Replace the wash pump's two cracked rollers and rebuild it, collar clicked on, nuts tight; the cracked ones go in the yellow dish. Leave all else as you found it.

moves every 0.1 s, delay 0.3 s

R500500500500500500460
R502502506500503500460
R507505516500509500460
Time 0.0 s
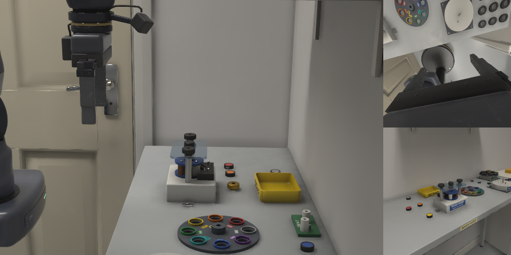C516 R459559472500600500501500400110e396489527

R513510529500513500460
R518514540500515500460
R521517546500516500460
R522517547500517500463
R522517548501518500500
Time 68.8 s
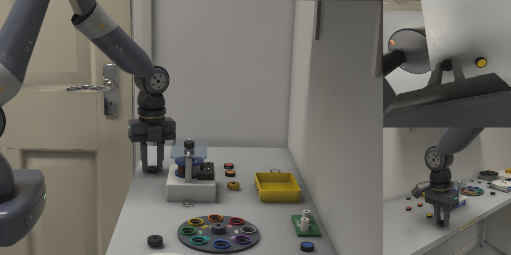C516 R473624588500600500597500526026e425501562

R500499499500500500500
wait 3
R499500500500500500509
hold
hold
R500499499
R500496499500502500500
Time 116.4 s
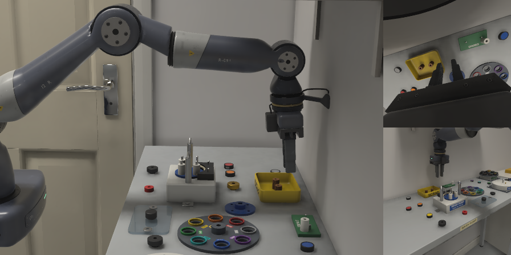C516 R550603529510599500497500400023e461532534

R503515457
R502520469
R500520484
R500515494
hold
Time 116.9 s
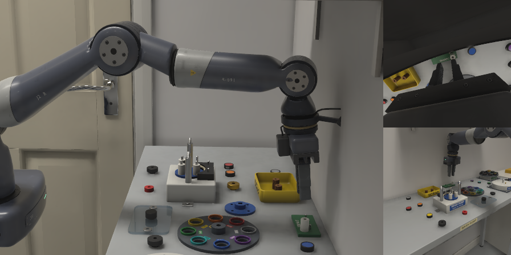C516 R553609505511599500497501400023e464541522

R499501500
hold
hold
hold
hold
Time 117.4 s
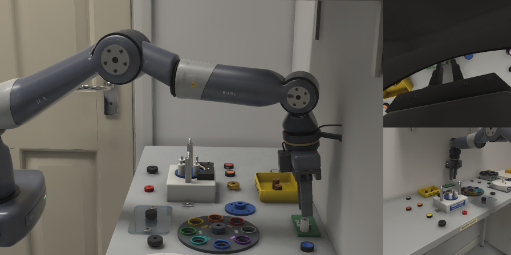C516 R553613503512599500497500400023e464542521

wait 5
R498507501
R498514501500500499500
R499515501
R499510500
R499506500
hold
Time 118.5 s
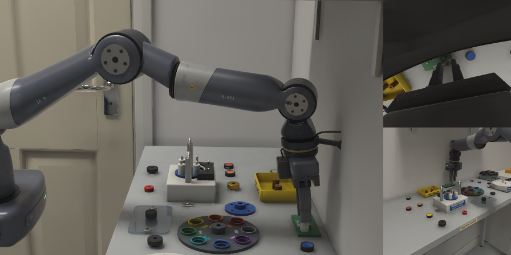C516 R553617504512599500497500400023e464542521

hold
R499498500500500500487
hold
R499499500
hold
hold
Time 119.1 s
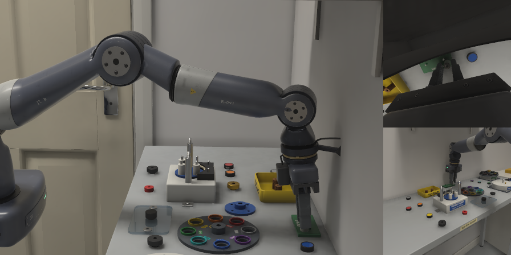C516 R553619504512599500497500400023e465543521

hold
hold
hold
R499499500500500500495
R499499500500500500504
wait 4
R499489500
R498477501
R493467507500498500500
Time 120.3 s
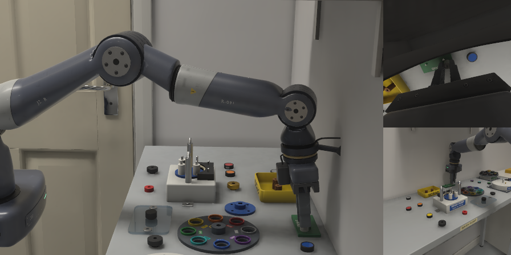C516 R553619504512599500497500400015e465543521

R486464514500495500500
R478466524500493500500
R472473531500491500500
R468481536500488500500
R466486537500486501500
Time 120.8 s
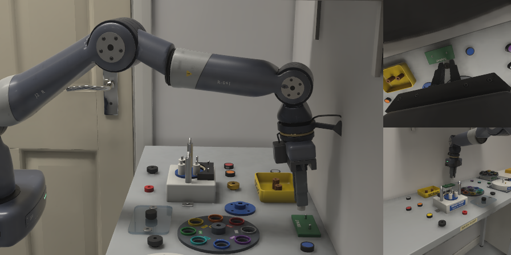C516 R549605508513599500502500400015e458530524

R466489538500485501500
R466490538500484500500
R465490538501483500500
R465490538501483500500
R465490538500484501500
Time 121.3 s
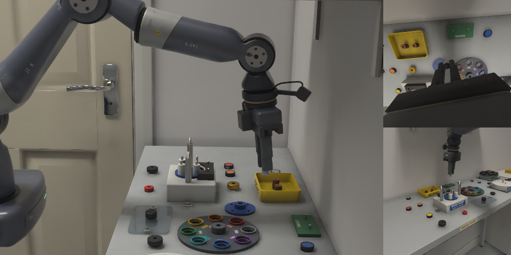C516 R531597527512599503526500403015e443511534

R466491538500484501500
R466493538500485500500
R466497537501487500500
R470505532501489501500
R476512525500490501500
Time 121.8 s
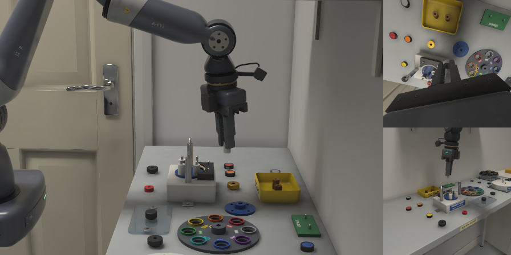C516 R513593548510599506554500416015e428500542

R485516515500493500500
R493517507500496500500
R498511501501498500500
hold
hold
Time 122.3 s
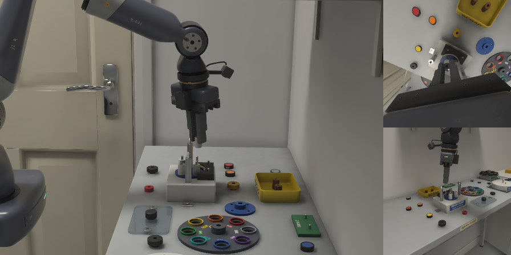C516 R500598561509599508568500427015e424497546

hold
hold
hold
R499499500
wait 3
R500500499
R500501498
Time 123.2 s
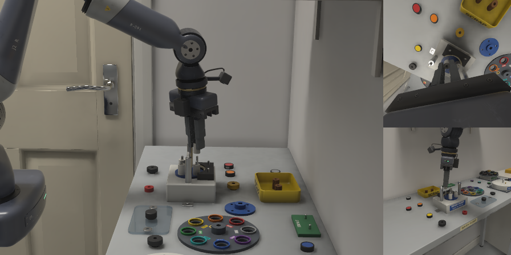C516 R500599562509599509569500428015e424497546

R500502498
R500504499
R499505499
R499505499
R499504499
R499504500
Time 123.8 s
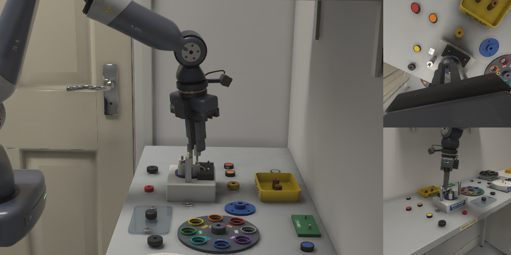C516 R500601561509599509569500428015e425498545

R499505500
R499505500
R499504499
R500504499
R500505499
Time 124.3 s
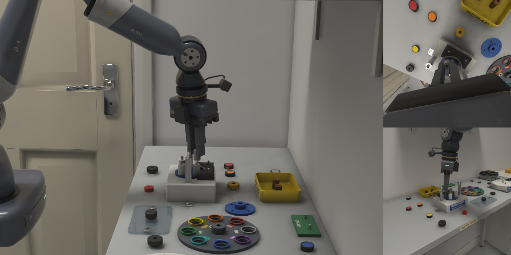C516 R500604561509599509569500428015e426499546

R499505500
R499504500
R499504500
R499505499
R499505499
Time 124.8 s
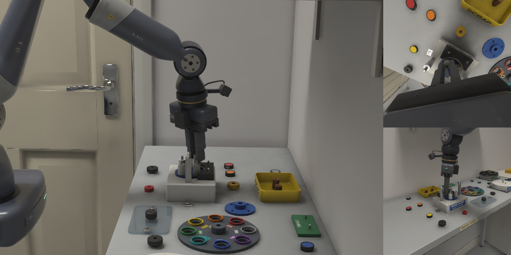C516 R500607561509599509569500428015e428499546

R499504499
R499504500
R500503500
hold
hold
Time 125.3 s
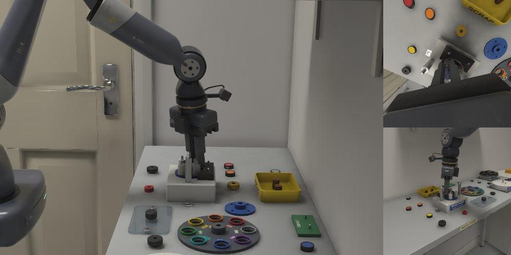C516 R500609561509599509569500428015e429500546

R499502499
hold
hold
R500500500
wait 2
R499500499
hold
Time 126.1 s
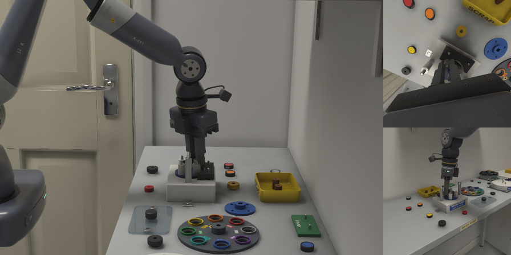C516 R500609561509599509569500428015e429500546

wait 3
R500499500
R500499500500500500510
R499500500500500500508
hold
hold
R500494499
R499484499
R499471499499502500500
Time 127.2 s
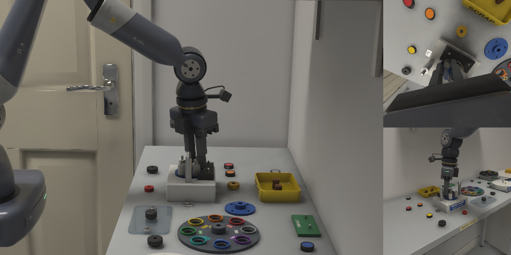C516 R500610561509599509569500428023e429500546

R500458499498505501500
R502456496498508502500
R505465491498512503500
R511483484498515504511
R518499477498517504500
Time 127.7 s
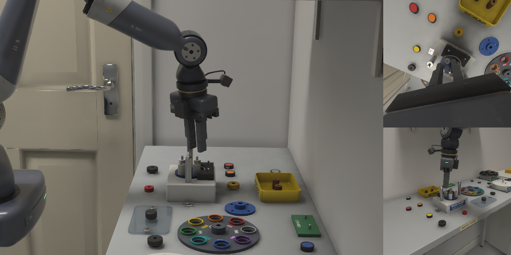C516 R500598561508599507567500425023e424497546

R523514470498518504500
R526523466498518504500
R527528464498518503500
R526529464499518501500
R523532467500518500500
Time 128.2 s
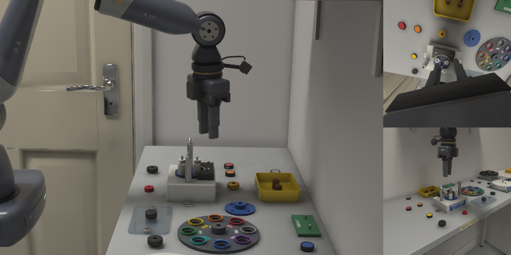C516 R509593550502600501540500409034e433503542

R520537473500517500500
R514536482499515500500
R506529491499513499500
R501518497500509499500
R499506500500504499500
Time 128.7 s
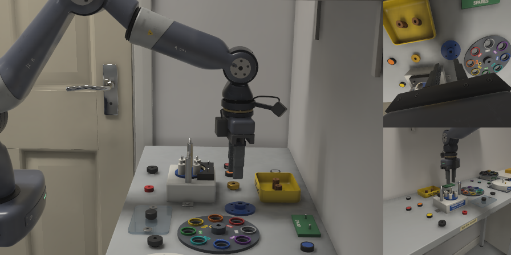C516 R522609534499600501511501401034e447513537

R499501500
R499499500500500500500
hold
hold
hold
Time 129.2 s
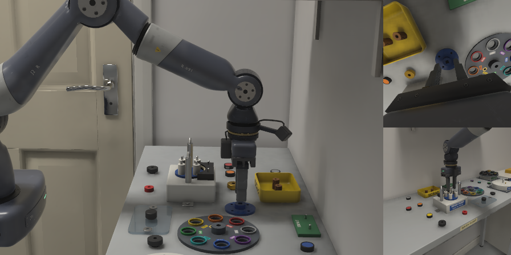C516 R524617532500600500498500400034e450518536

hold
R498506500
R498512500
R499513500
R499509500
R499504500
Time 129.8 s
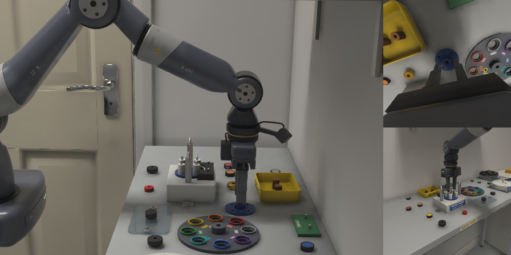C516 R524620532500600500498500400034e451519535

hold
hold
R499499500500500500483
hold
hold
hold
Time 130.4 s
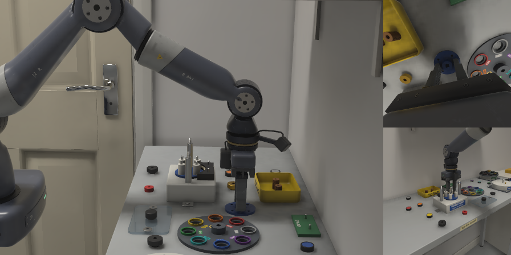C516 R524623532500600500498500400034e452520535

hold
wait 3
R499489500
R498476501
R493462505
R488455510
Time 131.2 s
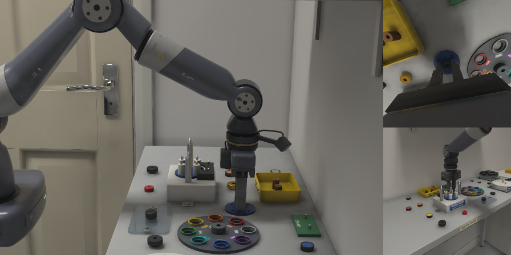C516 R524623532500600500498500400022e452520536

R481454517
R475458522
R470464527500501500500
R466470530
R464477531
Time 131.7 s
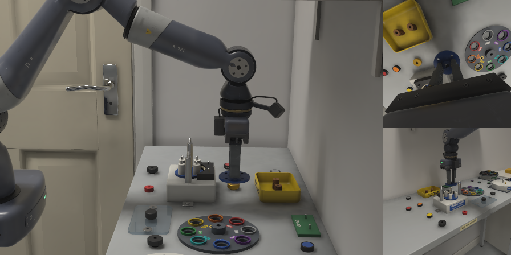C516 R519604537500600500498500400022e443510538

R466485530
R473499524
R481511517
R490519509
R495519504
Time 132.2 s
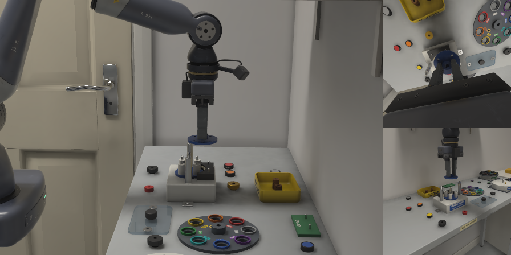C516 R501590552501600500497500400022e424498544

R498512500
hold
hold
hold
hold
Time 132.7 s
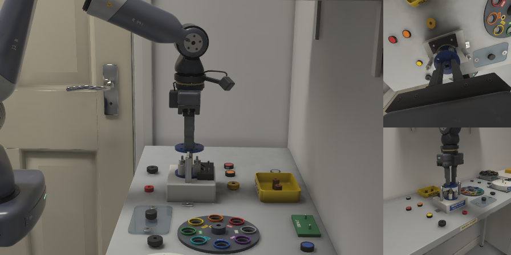C516 R496597557500600500497500400022e424497546

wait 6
R499500499500501500500
R499501499
R500503499
R500504499
R499505500
R499505500
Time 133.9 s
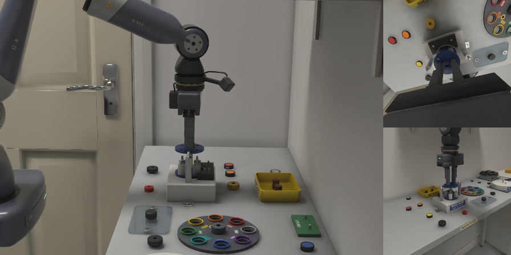C516 R496598557500600500496500400022e424498546

R499505500
R499505499
R499505499
R500505499
R500505500
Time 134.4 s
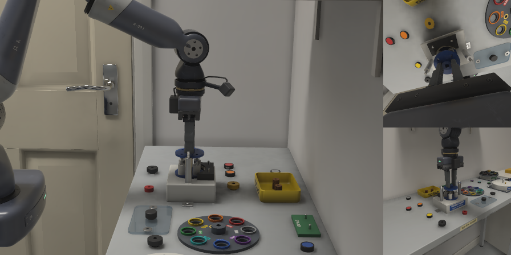C516 R496601557500600500496500400022e425498546

R500505500
R500505499
R499505499
R499504499
hold
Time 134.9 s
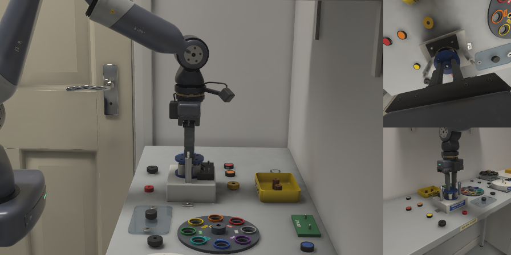C516 R496604557500600500496500400022e427499546

hold
hold
hold
hold
R500500499
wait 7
R500500499500500500512
hold
hold
R499499500
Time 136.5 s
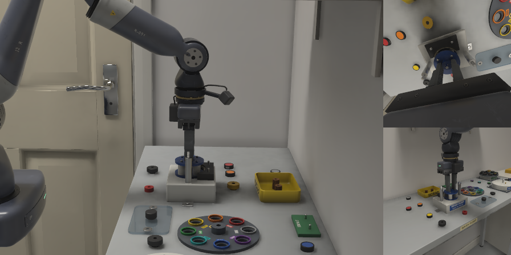C516 R496605557500600500496500400024e427499546

R499497500
R498488500
R497480500
R493475500
R488478500500500500497
